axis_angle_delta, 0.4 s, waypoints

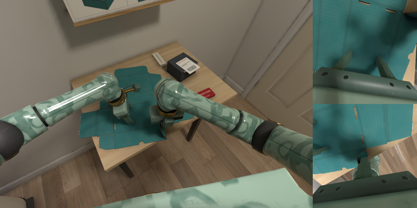R 383 -92 57, 6 3 -100, 0 -100 -3, 0. L 478 39 17, 0 -24 -97, -100 -1 0, 70. Base. Head -10 55. Camera 117 -14 595, 56 -10 -82, -18 -98 0

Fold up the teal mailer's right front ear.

right position: 0.2 2.6 -2.8; rotation: 1.00 0.02 0.00 4.8
left position: -0.2 0.2 -1.5; rotation: 0.93 -0.37 -0.02 0.5
base: 0.0 0.0 0.0
head: -0.1 0.0
